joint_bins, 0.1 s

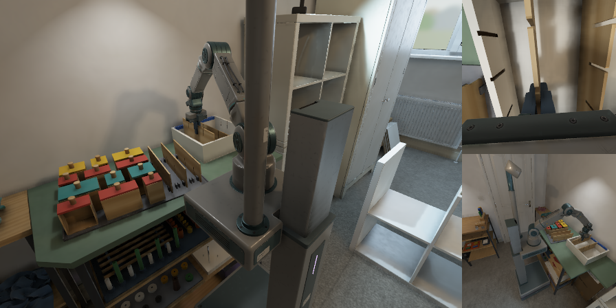R joints 20 50 5 81 -5 48 -12, 645 -176 109, 3 0 -100, -3 -100 0, 5. Torso joints 611. Base. Camera -382 501 617, 65 -59 -48, -68 -74 -2

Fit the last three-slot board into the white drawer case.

127 129 127 127 127 129 129 0 128 128 128 128
